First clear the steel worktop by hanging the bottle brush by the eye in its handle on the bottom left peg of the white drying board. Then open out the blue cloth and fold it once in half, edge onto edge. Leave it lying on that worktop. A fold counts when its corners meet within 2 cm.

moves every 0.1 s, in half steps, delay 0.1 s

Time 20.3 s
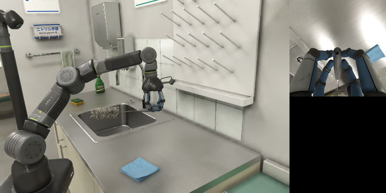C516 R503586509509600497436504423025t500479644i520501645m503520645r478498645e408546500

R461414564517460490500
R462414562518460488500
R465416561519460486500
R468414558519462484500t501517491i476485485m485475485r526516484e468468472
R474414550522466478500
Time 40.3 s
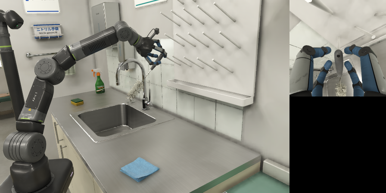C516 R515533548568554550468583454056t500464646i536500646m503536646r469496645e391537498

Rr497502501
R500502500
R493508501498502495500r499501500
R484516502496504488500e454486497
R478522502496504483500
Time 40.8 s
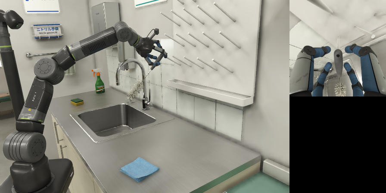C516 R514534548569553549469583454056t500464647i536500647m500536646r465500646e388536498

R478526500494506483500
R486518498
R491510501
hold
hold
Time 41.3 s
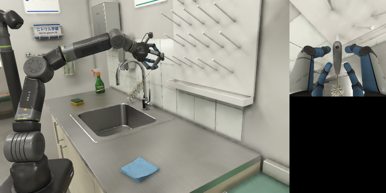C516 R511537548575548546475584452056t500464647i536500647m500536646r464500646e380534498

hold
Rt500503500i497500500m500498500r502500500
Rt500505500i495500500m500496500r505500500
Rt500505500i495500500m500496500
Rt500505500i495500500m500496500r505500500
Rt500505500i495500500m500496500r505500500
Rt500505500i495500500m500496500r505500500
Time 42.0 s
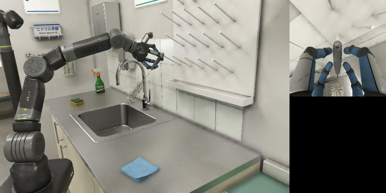C516 R511537548574548546475584452044t500471647i530500647m500531646r470500646e380535498

Rt500505500i495500500m500496500r505500500
Rt500500499i495500500m500496500r505500500
Rt500499499i495500500m500496500r505500500
Ri500499499m500496500r500501500
Rm500495500r500500499
Rt500507497i488499495m500491496r511501495
Rt500520491i470500485m499474486r530501485
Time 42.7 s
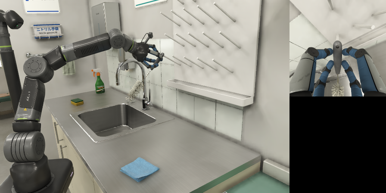C516 R511537548574549546475584452036t500472646i526500646m500525647r475499647e380535498

Rt500530483i457500471m499461472r543501471
Rt500531481i458497469m497460470r543502468
Rt500530481i464490473m493465474r537507471
Ri466487474m491465474r534511474
Ri466486474r533513474
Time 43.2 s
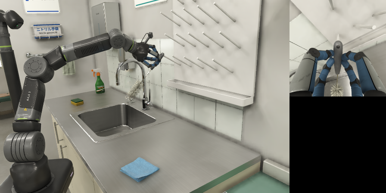C516 R511537549574549546475584452024t500478644i515508643m506517643r485492643e380535498

Ri466485474m490465474
Rt500529481i466484474r534514474
Ri466482474m489465474r534515474
Ri466481474r534516473
hold
Ri466479473m487465473r534518472
hold
Rt501529480i466477473m486465473r534520472
R500500496500500500500i466476473
R500502494491492496500i466474472r534521471
R504504491480486490500t501529480m485465473r535522471
R505504487471480486500t501529480r535523470
R506506485469480485500
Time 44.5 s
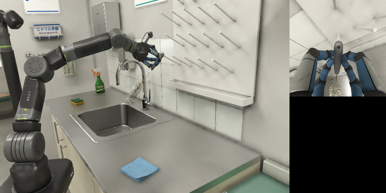C516 R511537548574549546482580443022t500479643i515509643m504517643r485491643e381534497

R507506481467480485500t501528482m486465472r535526470
R510508480467480485500t501524485i467473472m487464471r535527469
R513508479465480484500
R513506479465482484500
R515506480466482482500t501523486
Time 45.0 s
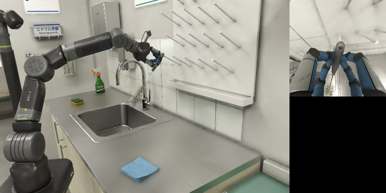C516 R512538547572551547503565424019t500482641i512510643m500517643r485489643e382533495

R517506479466482482500
R518506477466482482500t501521488i471472474m490466473r534530470
R520504478468484483500t501518491i476472480m491471478r530530476e513496490
R519506480477492487500t500514494i480490485m503477485r524515484
Rt500511496i487490491m505483490r519516489
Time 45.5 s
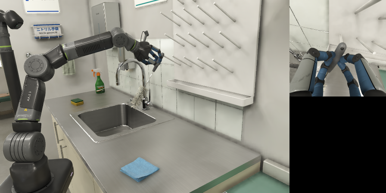C516 R513538545572551546522546414017t500481642i508510641m495514642r486484642e383532492

Rt500508498i493490495m505489494r514516493
R517506485497504501500t500504500i498490498m504495497r508516497
Rt500500502i504490501m504500500r502516500
Rt500497502i507490503m503504501r498516501
R517506490498504499500
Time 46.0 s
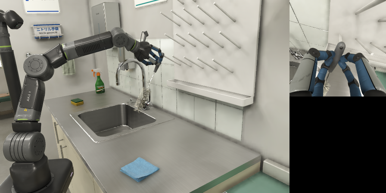C516 R513538544572552546523544413020t500479643i513508642m499516643r485486643e383532492

R517504490487498495500
R520504489476492490500i501493501
R520502487466488488500
R520502487464486488500t500500501
R520500487463486485500
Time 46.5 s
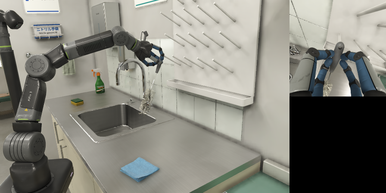C516 R514537543572554543532529410025t500477644i515507643m500518644r481488644e385533493

R520500487463486485500
R519498490464486483500t500503499i498494499m500498499r506511498
R520498489464486483500
R519496490466484482500t500505498i496494498m500496498r509511497
R520496489467484480500t500506498i495494498m500496498r510511497
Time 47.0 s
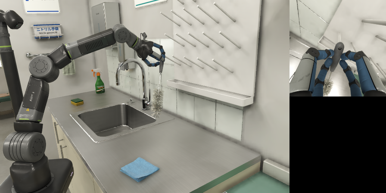C516 R516536541574556538544502410024t500476645i515506642m500516643r480489644e388534494

R520494489470482479500t500507498i493494498m500495498r511511496
R517494490470482479500t500508497i492494497m500495498r512511495e506498491
R519492490470482479500i492494497m500495498r514511495e507498492
R519492490470484479500t500509496i491493495m499494497r515512493e507498494
R516494491478490485500
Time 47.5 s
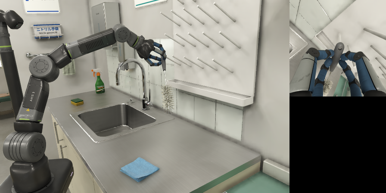C516 R518535540576554537555477420021t500477645i514507642m501514642r480488644e388533493

Rt500510496i490493495m499493497r517512493
Rt500511496i489493495m499492496r517512492
Rt500512495i488493494m500491495r519512491
Ri487493493m500490494r520513490
R511498494501502498500t500513494i486493492m500489493r521513489
R510502496509508504500t500514494i485493492m500488493r522513489
R508504497520516510500t500515493i484493491m499487492r523513488
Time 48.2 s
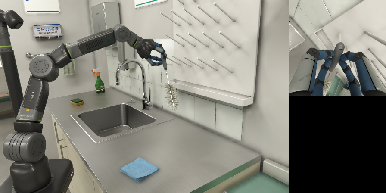C516 R518535540576554536557472423021t500477645i513507642m501514642r480488644e389533493

R507508499528522516500i483492490m499485492r524513487
R506510502531524519500t500516492i482493489m498484491r524512486
R505510504531526519500t500517492i481493488m497483490r524512486
R504512506530526521500t500517491i480493487m496482489r524511485
R503512508532524522500t500518491i478492486m495480487r524510485
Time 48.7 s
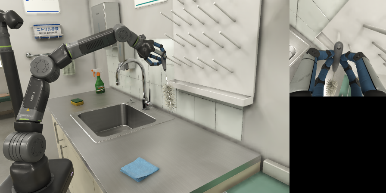C516 R517536540575556536547495412021t500478644i514508643m505515642r484490643e389534495

R503514510532524522500i476492485m494479486r524510484
R502514512534524522500t500517491i475492484m493477486r524509484
R501514513534524522500t500518490i473492482m491476484r524508483
R503514514534524522500t500518490i472492481m491475483r525508482
R503514514533524524500t500519490i471492480m491474483e513506505
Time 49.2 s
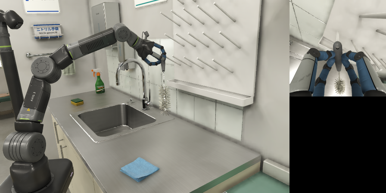C516 R516537541572558538531522407020t500480643i516508643m509516643r487492642e389535496

R502514516533524524500t500519489i470492479m491473482r526508481
R505514515533524524500t500520489i469492478m491471481r527508480
R505512515534524522500t500520488i468491477m491471479r527509479
R503512514534524522500t500521488i467491477m491470479r527509479
R503512514534524522500t500521487i466491475m491469477r528509478
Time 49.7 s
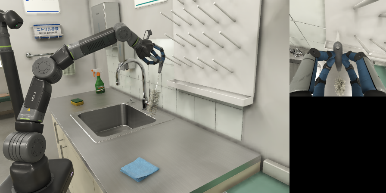C516 R514538544569560541511546412020t500481643i516509643m509517643r489491642e390536496

R503510514534524522500
R503510514534524522500t500523486i465491473m491467476r529510477
R503508514534524522500i464491472m491466475r529510476
R503508514536524523500t500524485i463491471m491466474r530510475
R505506515536524523500
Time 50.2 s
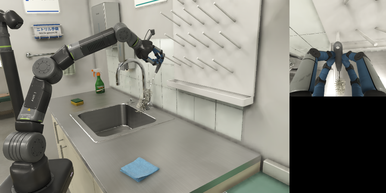C516 R513538546567560544490566426020t500481643i516509643m509517643r490490641e390536497

R505506515535524525500
R505506515533524524500
R505504515534524522500e506502500
R506504513532522522500
R504506510524516516500
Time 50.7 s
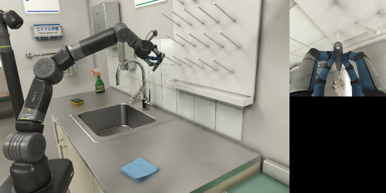C516 R512537549565559548469579447020t500481643i516509643m510517643r490489641e390536498

hold
hold
hold
R510512502493496497500
R512514498482488491500
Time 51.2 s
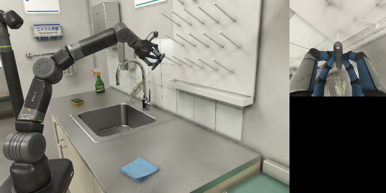C516 R512537549565558549463581454020t500481643i517509643m510517643r490489641e390536498

R514516497474484485500
R517516496472482484500
R517518494470482484500
R520520493469482485500
R521522491467482485500
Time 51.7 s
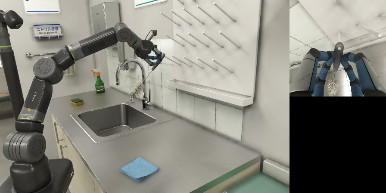C516 R513537549566559547480574436019t500482642i512510642m504517643r490486640e391537498

R522522489467484485500
R524524488467484485500
R525524486467484485500i471489475
R526524484467484485500
R526524483465486484500t500521488i475488480m502469477r527516480
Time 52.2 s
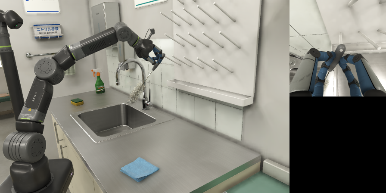C516 R514537548567559544501559419017t500482641i507512639m497515642r490484640e391537498

R528524479465486484500t500517491i481488485m503474481r523517484e511504500
R529522477465486484500t500513494i486488490m504479486r518517489
R529522477465486484500t500510496i492488494m505484490r513517493
R530520478466486482500t500507498i496489498m505489494r509517496
R530518478466486482500t500503500i502489501m505495497r504517499
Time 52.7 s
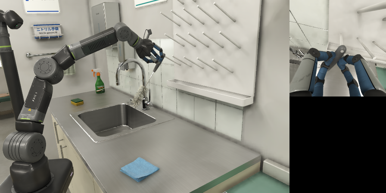C516 R515537546569559541521538410017t500481642i505510638m495514642r490483640e391536497

R530516480470488484500t500499502i507490504m505501500r498517502
R528514483477494488500t500497503i510490506m505504502r495517504
hold
hold
hold
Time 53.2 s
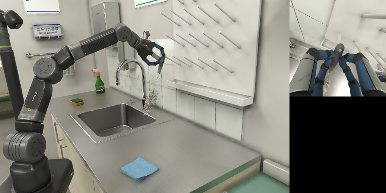C516 R516537544571559538532521408024t500478644i509508639m499518644r482486643e391536497

R520516497508510507500
R517518500516516513500
R516518502525522519500
R515518506527524519500
R514518508529524520500
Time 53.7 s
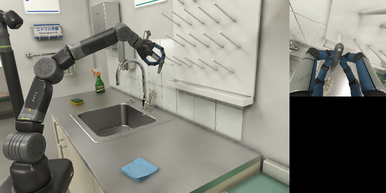C516 R516538544570560539523533408024t500478644i513508641m500518644r481489644e392537497

R512516507529524520500
R512516509529524520500i500492501
R511516511529524520500t500499501i498492500m498498499r504506498
R510516513529524520500t500500501i496493499m496496498r505504498
R509516514530522523500i494493498m495494497r506503497e514506503
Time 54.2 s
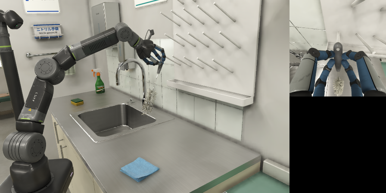C516 R515538545568561542504554416025t500480643i518507644m506521645r483498644e392537498

R509514516530522523500t500501500i492493497m494492497r506502497
R508514518532522523500t500502500i490493496m492491496r506501497
R507512520532522522500t500503500i488493496m491490496r507501497
R507512520532522522500i487493495m491488495r508501496
R507512520532522522500t500505499i486493495m491487495r508501496
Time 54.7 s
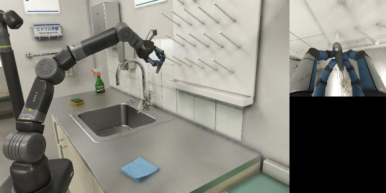C516 R514538547565561545483570431026t500480643i520507644m509522644r486499643e392537498

R507512520530520521500i485493494m491485494r509501495
R509512516522514515500t500506498i483493493m490484493r510501495
Rt500507498i482493492m490483492r511502494
Rt500508497i481493491m490482491r512502493
hold
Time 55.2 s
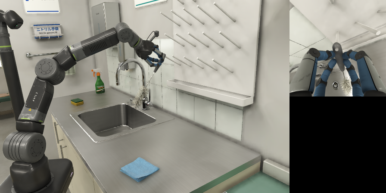C516 R514538548565559548470578445025t500481643i520507644m510522644r487498643e392537498

Rt500509496i479493489m490480490r514502492
R509512510i479494489m492479490
R505506504501500503500t500503499i486494494m492486494r506502496
R498500499500500500500t500492502i502494499m492501499r490502501
R497498497t500484504i514494502m492513502r479502504
Rt500483504i517494503m492516503r477502505
R499500502t500486503i517496503m493515502r485500503
Rt500496501i507498501m494510501
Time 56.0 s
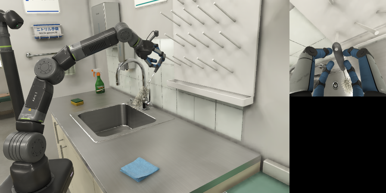C516 R513537548565559548470578445052t500465646i533502646m504533646r468500646e391537498

Rm497502500r498500500
Rt500502500i499499500m499498500
Ri499500500
Rm500497500
hold
Rm499497500
hold
R500500500501498498500m499497499
R502502501497496492500
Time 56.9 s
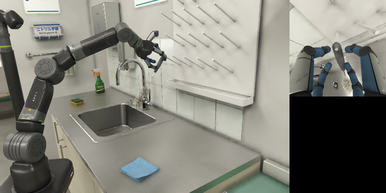C516 R513538548565559548470578445057t500464647i536500647m501537647r464500647e391537498

R502504501491494484500
R504506500488494476500e470488494
R503506497485494472500
R505506498485494472500m499499500
R504508500486494475500m500501500
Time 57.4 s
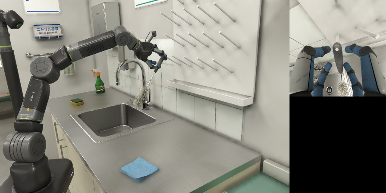C516 R514538548571552547485576437055t500464647i536500647m500535646r464500647e385535497

R503504499491496484500
hold
R500500500
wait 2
Rt500506500i495500500m500496501r505500500
hold
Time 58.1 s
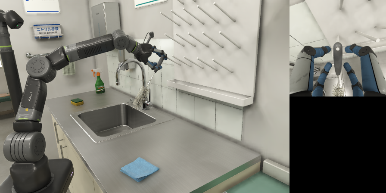C516 R515539548574549546492575434056t500464647i536500647m500536646r464500647e383534497

Rt500506500i495500500m500495500r505500500
Rt500506500i495500500m500494500r505500500
Rt500506500i495500500m500494500r505500500
Rt500506500i495500500m500494500r505500500
Ri494500500m500494500r505500500
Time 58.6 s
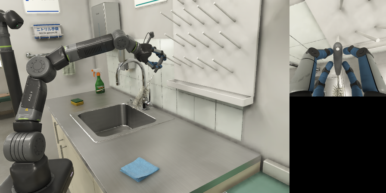C516 R515539548574549546492575434038t500474647i528500647m500528647r472500647e383534497

Rt500501499i494500500m500499499r505500500
Ri499500500r505500500
Rt500508497i492499496m500490496r507500497
Rt500517493i480499490m500477490r519501490
Rt500525488i468499482m499467482r529501482
Rt500525486i468498481m497468481r530502482
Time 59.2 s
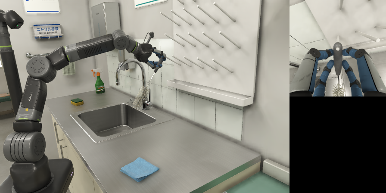C516 R515539548574549546492575434029t500477647i523503646m503523646r479498645e383534497

Ri471494483m494471483r526505485
Ri473491484m492472484r523507486
R499500497500500500500i473490484m491472484r523508487
Ri473489484r523509487
Ri473488484m490472484
hold
Ri473486483m489472483r523511486
hold
Ri473484483m488472483r523512486
R500500496494498498500
R503500493486492492500t501523487i473483483r524513485
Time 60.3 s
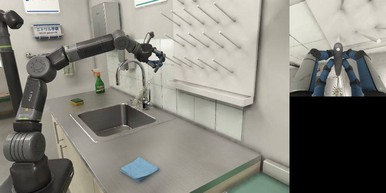C516 R515539548574549546493574433026t500478646i520505645m504520645r482496644e383534497

R504500491477486488500
R506500490471482486500t501523487i473481483m487472483r524515485
R507502488469480485500
R510502487467480485500t501524487i475479483m490473484r525519485
R510502485468482483500t501524487r526521484
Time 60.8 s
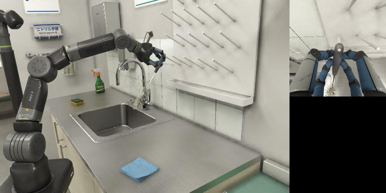C516 R516539547573551546508560421026t500478646i518505644m501520645r481494644e385534495

R509500488469482481500
R509500488469482481500t501524486m489473483r525521483
R511498489469482481500
R508498490476484486500
hold
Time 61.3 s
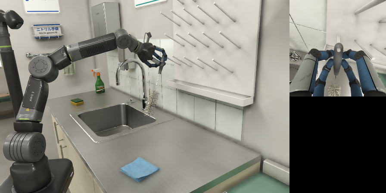C516 R518539545573551545527539412026t500479646i519505644m502520645r481495644e387534495

R502498494493496495500
Rt501524486m487472483r526521483e500496494
hold
hold
hold
